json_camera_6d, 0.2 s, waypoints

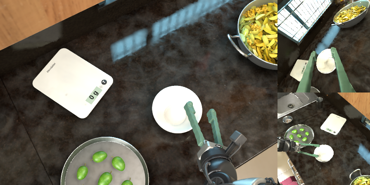R 162 50 911, -6 -61 79, 91 30 30, 53. Camera 1948, 0 -37 -93
{"arm": {"position": [0.162, 0.050, 0.911], "rotation": [0.420, -0.733, -0.535, 0.905, 0.301, 0.299], "gripper": 0.053}}

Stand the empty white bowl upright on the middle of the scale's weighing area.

{"arm": {"position": [0.207, 0.038, 0.948], "rotation": [0.349, -0.843, -0.410, 0.904, 0.187, 0.384], "gripper": 0.048}}
